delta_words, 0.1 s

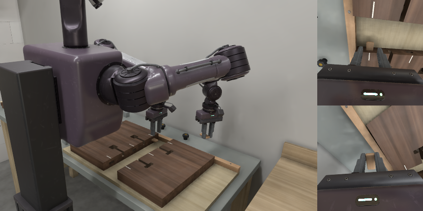R 234 521 1009, 0 100 0, -94 0 -35, 23. L 3 558 1107, -1 100 0, -64 -1 -77, 36. Base. Camera 630, 1 35 93, 100 -3 0

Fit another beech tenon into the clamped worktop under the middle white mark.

R right 1 down 1 close 9 L right 1 B492520473
